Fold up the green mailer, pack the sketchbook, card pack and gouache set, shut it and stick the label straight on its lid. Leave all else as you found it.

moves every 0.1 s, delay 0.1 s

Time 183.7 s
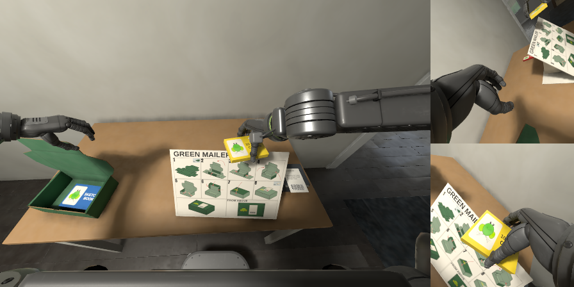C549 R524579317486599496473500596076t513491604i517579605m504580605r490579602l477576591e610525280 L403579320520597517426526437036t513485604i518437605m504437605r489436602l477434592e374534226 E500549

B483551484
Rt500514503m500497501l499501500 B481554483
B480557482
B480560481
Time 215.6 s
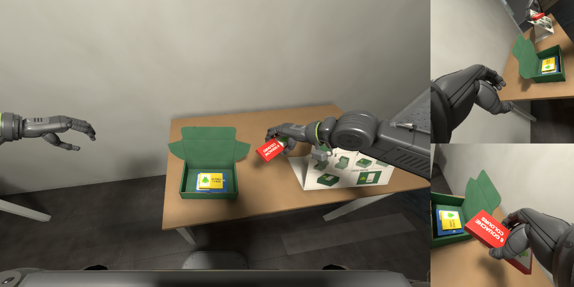C549 R550593328484598511439481577048t513509604i518569605m504569605r490568602l477568592e628551256 L403579320520597517426526437036t513485604i518437605m504437605r489436602l477434592e374534227 E500549

R444539499495517501500e468516563
R444539500495517501500
R444539500495517501500
R444539500495517501500
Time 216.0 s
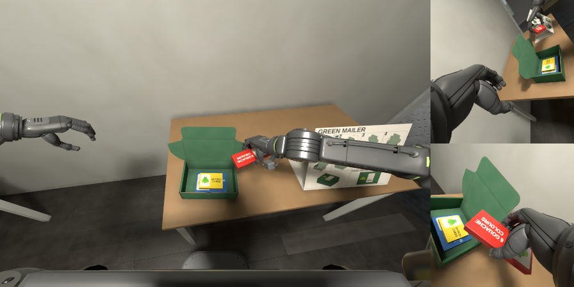C549 R531607328486599507455487588048t513509604i518569605m504569605r490568602l477568592e618556277 L403579320520597517426526437036t513485604i518437605m504437605r489436602l477434592e374534227 E500549

R444539499495517501500
R445539499495517500500t500514498i499489499e437534544
R445539499495517500500
R445539499494516500500e431528531
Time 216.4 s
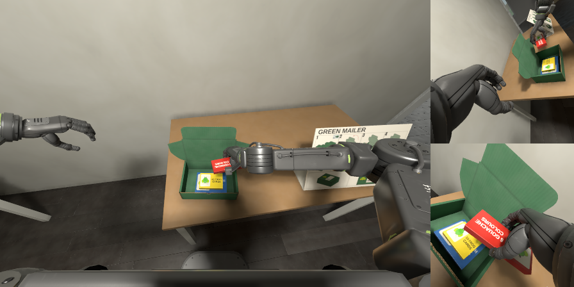C549 R512621328486599503473493596048t513509604i518569605m504569605r490568602l477568592e600567294 L403579320520597517426526437036t513485604i518437605m504437605r489436602l477434592e374534227 E500549

R448538499494516500500e432516527
R463535502496511500500e447505520
R481530506e468503510
R495527509e485506503
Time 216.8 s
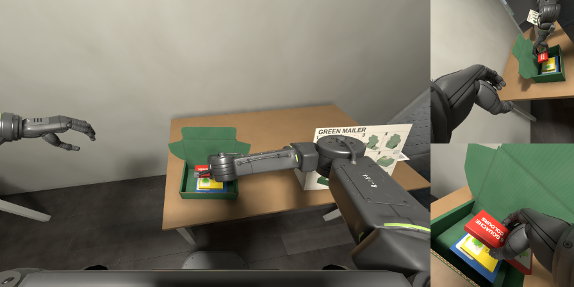C549 R495634328487599498491500600048t513509604i517569605m504569605r490568602l477568592e578574304 L403579320520597517426526437036t513485604i518437605m504437605r489436602l477434592e375534226 E500549

R501527509e492510499
R502531507e493516496
R501534503e493518495
R500531500e493517495
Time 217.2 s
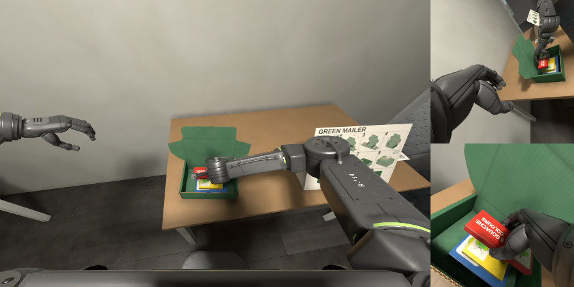C549 R493644331487599498492501600048t513509604i517569605m504569605r490568602l477568592e574577304 L403579320520597517426526437036t513485604i518437605m504437605r489436602l477434592e375534227 E500549

R500524498e495513496
R502513499
hold
R501500499
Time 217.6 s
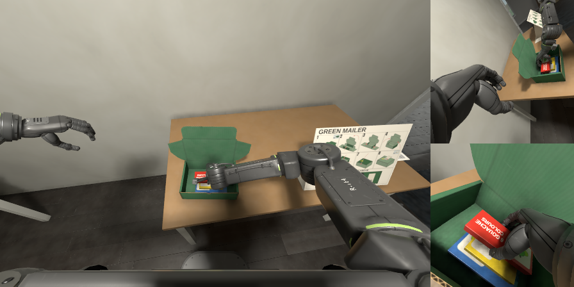C549 R493653331487599498492501600048t513509604i517569605m504569605r490568602l477568592e572582303 L403579320520597517426526437036t513485604i518437605m504437605r489436602l477434592e375534227 E500549

hold
hold
R501499499
Rt500511500i500492500m500499500r500498500
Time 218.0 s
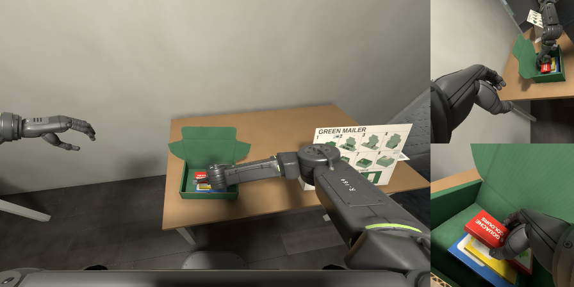C549 R493653331487599498492500600048t513509604i517569605m504569605r490568602l477568592e572582302 L403579320520597517426526437036t513485604i518437605m504437605r489436602l477434592e375534227 E500549

Rt500504500i500497500r500499500
Rt500499500i500501500m500501500r500501500
Rt500499500m500502500r500502500l500502500
Rt500498500i500502500m500503500r500503500l500503500
Rt500498500i500502500m500503500r500503500l500504500
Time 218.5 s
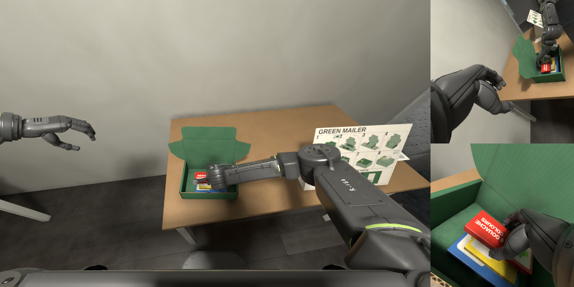C549 R494653331487599498492500600051t513507604i517570605m504570605r490569602l477568592e572582302 L403579320520597517426526437036t513485604i518437605m504437605r489436602l477434592e375534227 E500549

Rt500495500i500506500m500506500r500507500l500504500
Rt500494500i500507500m500506500r500508500l500506499
hold
Rt500498500l500505498
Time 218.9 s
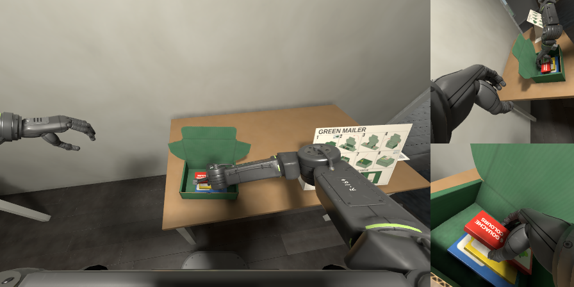C549 R494653331487599498492500600061t513502604i517575605m503576605r490575602l477574592e572582303 L403579320520597517426526437036t513485604i518437605m504437605r489436602l477434592e375534227 E500549

R501498499
R501488499
R501477499
R501468498l500499501
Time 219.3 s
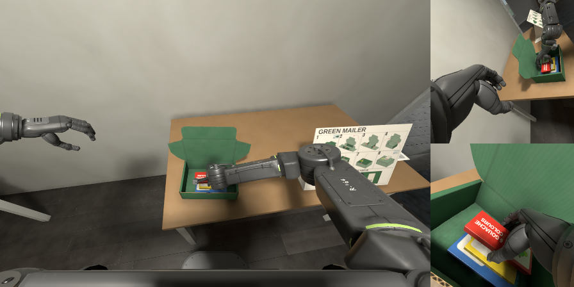C549 R494652331487599498492501600065t513500604i517578605m503578605r490578602l477579590e572582303 L403579320520597517426526437036t513485604i518437605m504437605r489436602l477434592e375534227 E500549

R501465495e505481506
R500461491l500499500e505479506
R500461487l500501500e503473508
R501471489e501479506
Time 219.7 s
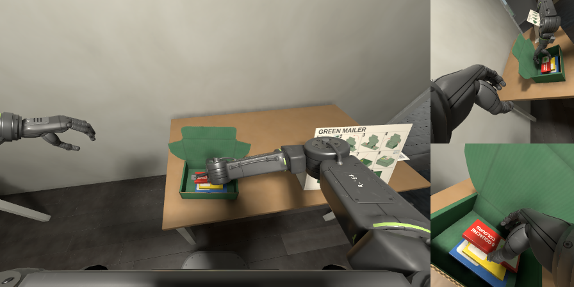C549 R493641330486599499492500600065t513500604i517578605m503578605r490578602l477578591e575576304 L403579320520597517426526437036t513485604i518437605m504437605r489436602l477434592e375534227 E500549

hold
hold
hold
hold
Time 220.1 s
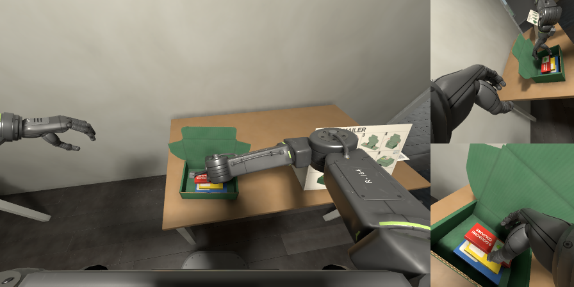C549 R494634328487599499492500600065t513500604i517578605m503578605r490578602l477579590e575571306 L403579320520597517426526437036t513485604i518437605m504437605r489436602l477434592e375534227 E500549

L502501499
L506509500498501502500
L514524502494502504500
L523542504491503507500
L532558504490503509500
